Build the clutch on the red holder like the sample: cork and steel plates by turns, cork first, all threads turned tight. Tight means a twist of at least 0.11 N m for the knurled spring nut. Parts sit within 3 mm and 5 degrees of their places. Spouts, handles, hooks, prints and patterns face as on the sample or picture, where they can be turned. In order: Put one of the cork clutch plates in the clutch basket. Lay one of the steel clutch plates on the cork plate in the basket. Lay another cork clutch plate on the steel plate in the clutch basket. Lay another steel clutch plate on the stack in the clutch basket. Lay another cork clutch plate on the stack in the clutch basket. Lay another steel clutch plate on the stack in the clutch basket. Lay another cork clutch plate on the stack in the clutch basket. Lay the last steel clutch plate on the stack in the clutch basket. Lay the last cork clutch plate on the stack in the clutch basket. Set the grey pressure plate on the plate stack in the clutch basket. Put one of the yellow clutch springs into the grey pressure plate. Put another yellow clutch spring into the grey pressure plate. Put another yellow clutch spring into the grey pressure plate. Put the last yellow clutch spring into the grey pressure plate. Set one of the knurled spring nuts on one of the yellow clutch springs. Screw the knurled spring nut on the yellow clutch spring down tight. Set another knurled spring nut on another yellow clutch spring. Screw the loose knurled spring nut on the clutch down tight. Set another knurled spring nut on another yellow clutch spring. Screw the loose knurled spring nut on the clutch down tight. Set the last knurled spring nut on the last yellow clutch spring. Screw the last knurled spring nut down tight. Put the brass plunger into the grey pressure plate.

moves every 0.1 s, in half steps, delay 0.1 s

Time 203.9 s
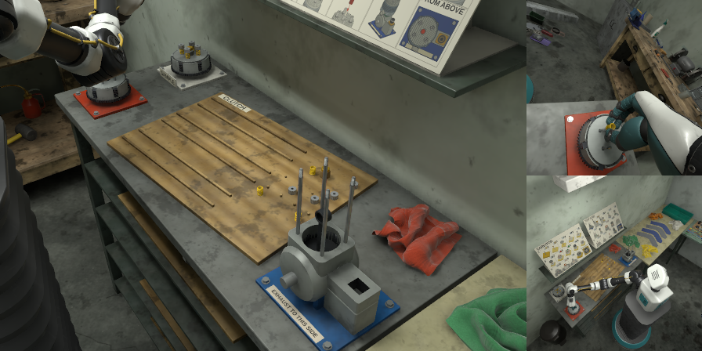C538 R393659574500600500400500506004t515537624i524556625m506556624r490543556l478542551e417617497

R498502496
R498508496
R498512496
R500514496502500498500
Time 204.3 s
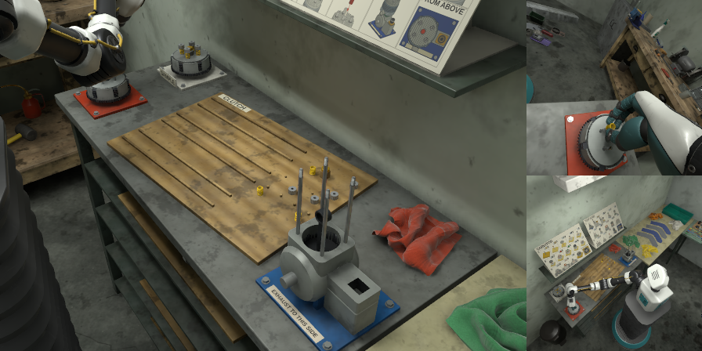C538 R393660574500600500400500506004t515537624i524556625m506556624r490543556l478542551e417617497

R500522496
R500528496
R498524498
R498514498
